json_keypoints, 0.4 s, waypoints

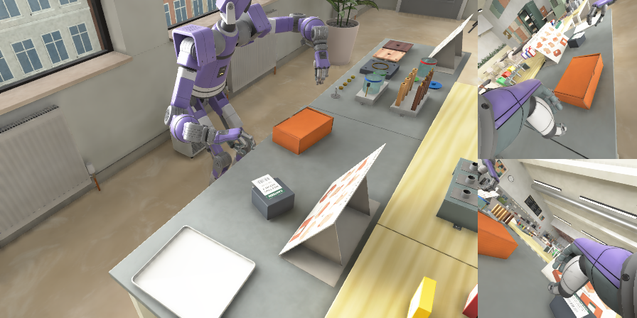R 533 -329 137, 53 38 -76, 57 50 65, 29, tips 15 26 124, 23 69 125, 6 71 125, -10 41 66. L 450 271 191, 0 0 -100, -76 64 0, 28, tips 15 -25 124, 23 -68 125, 7 -68 125, -10 -40 66. Base. Camera 1268 -1080 925, -57 54 -62, 71 70 -3
{"right": {"points": [468.9, -374.5, 227.5, 519.1, -341.3, 120.8, 546.9, -316.7, 152.8], "thumb": [15.4, 25.9, 123.9], "index": [23.2, 68.9, 125.1], "middle": [6.2, 70.7, 124.8], "ring": [-9.9, 40.6, 65.6]}, "left": {"points": [450.3, 270.3, 311.2, 431.9, 286.1, 191.3, 468.4, 255.4, 191.1], "thumb": [15.2, -25.5, 124.2], "index": [23.3, -68.3, 125.0], "middle": [6.5, -68.0, 124.9], "ring": [-10.0, -40.2, 65.7]}, "base": [0.0, 0.0, 0.000]}

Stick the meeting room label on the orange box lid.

{"right": {"points": [500.6, -420.1, 156.4, 577.7, -374.5, 72.6, 599.9, -360.5, 116.1], "thumb": [14.8, 23.7, 124.0], "index": [23.8, 69.6, 124.8], "middle": [6.1, 70.2, 125.1], "ring": [-9.8, 40.4, 65.9]}, "left": {"points": [450.4, 270.3, 311.2, 432.0, 286.1, 191.3, 468.4, 255.4, 191.1], "thumb": [15.2, -24.8, 124.3], "index": [23.4, -68.4, 124.8], "ring": [-10.0, -40.4, 65.0]}, "base": [-0.1, 0.1, 0.000]}
